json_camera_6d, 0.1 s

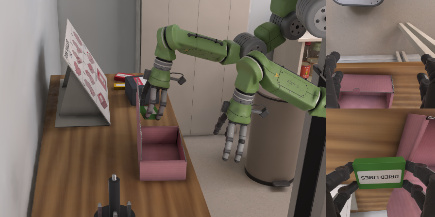R -43 6 1712, -26 92 29, 24 35 -90, 76, tips 18 -48 147, 18 44 147, -18 44 147, -18 -46 146. L 189 106 1524, -24 88 42, 8 45 -89, 126, tips 18 74 147, 18 -74 147, -18 -74 147, -18 74 147. Base. Camera 866, 3 -89 -45
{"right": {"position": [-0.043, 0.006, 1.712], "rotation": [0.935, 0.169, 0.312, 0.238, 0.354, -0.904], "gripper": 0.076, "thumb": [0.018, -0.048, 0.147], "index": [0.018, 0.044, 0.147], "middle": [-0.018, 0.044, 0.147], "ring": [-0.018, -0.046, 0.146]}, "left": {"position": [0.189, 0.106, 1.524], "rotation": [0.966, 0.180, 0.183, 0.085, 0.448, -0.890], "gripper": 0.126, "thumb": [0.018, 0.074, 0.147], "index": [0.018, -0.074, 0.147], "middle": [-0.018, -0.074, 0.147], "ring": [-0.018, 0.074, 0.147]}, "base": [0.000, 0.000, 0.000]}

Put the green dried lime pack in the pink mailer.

{"right": {"position": [-0.026, 0.031, 1.645], "rotation": [0.945, 0.149, 0.292, 0.218, 0.378, -0.899], "gripper": 0.061, "thumb": [0.018, -0.044, 0.147], "index": [0.018, 0.034, 0.146], "middle": [-0.018, 0.035, 0.146], "ring": [-0.018, -0.034, 0.146]}, "left": {"position": [0.188, 0.107, 1.524], "rotation": [0.967, 0.179, 0.182, 0.085, 0.448, -0.890], "gripper": 0.126, "thumb": [0.018, 0.073, 0.147], "index": [0.018, -0.074, 0.147], "middle": [-0.018, -0.074, 0.147], "ring": [-0.018, 0.074, 0.147]}, "base": [0.000, 0.000, 0.000]}
